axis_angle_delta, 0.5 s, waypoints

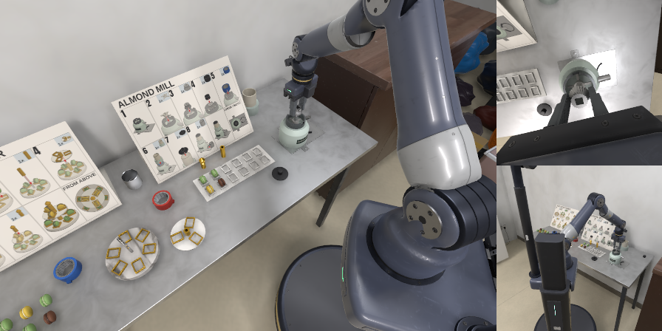R 376 -431 147, 0 0 -100, -51 -86 0, 37. Base. Camera 319 297 747, 20 -58 -79, -96 -29 -2

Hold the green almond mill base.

position: 0.0 0.0 -1.2; gripper: 3.0
